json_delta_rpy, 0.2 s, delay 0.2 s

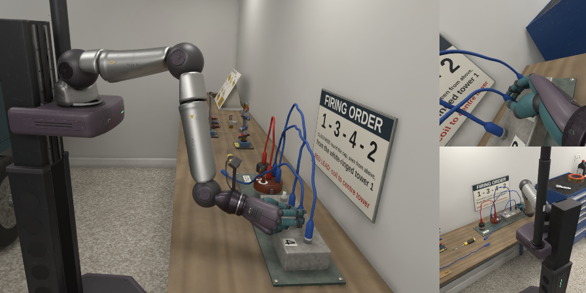R 706 -224 901, 86 45 -24, 46 -89 -2, 8, tips 18 41 122, 27 64 127, 8 64 126, -10 43 56, -22 41 51. Base. Camera 525 -989 1329, -3 95 -32, 100 5 5

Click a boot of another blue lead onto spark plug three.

{"arm": {"position": {"x": -0.4, "y": 0.4, "z": 0.2}, "grip": 0.00, "thumb": {"thumb_x": -0.3, "thumb_y": -0.3, "thumb_z": 1.1}}}
